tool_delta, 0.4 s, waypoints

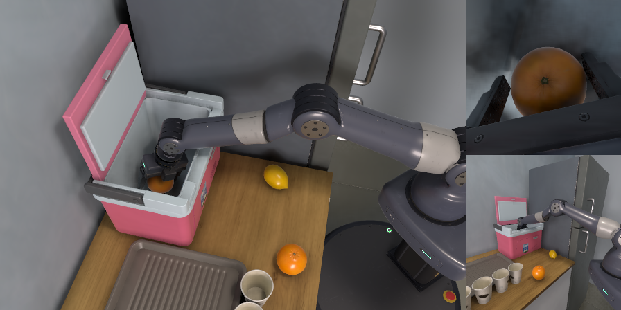R -213 1036 683, -32 95 6, 87 26 42, 85. Camera 1090, 0 80 60, 100 1 0

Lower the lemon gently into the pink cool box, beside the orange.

R502500494499499502501
